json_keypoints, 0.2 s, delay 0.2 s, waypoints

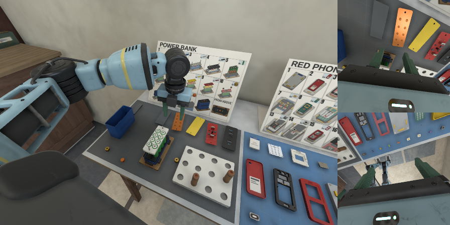R 371 -313 229, 0 0 -100, 0 -100 0, 110. L 553 204 90, -1 1 -100, 19 -98 -1, 52. Base. Head 28 43. Camera 203 39 464, 64 34 -68, 47 -88 0
{"right": {"points": [371.1, -313.0, 348.6, 371.2, -247.9, 228.6, 370.9, -377.9, 228.5]}, "left": {"points": [554.5, 202.9, 209.5, 560.0, 168.7, 89.1, 546.2, 239.4, 90.0]}, "base": [0.0, 0.0, 0.000], "head": [0.490, 0.752]}

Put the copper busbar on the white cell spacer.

{"right": {"points": [371.5, -312.4, 348.4, 371.5, -247.3, 228.5, 371.2, -377.3, 228.3]}, "left": {"points": [604.9, 199.8, 167.6, 613.3, 166.6, 47.1, 595.5, 236.4, 48.2]}, "base": [0.0, -0.2, 0.000]}
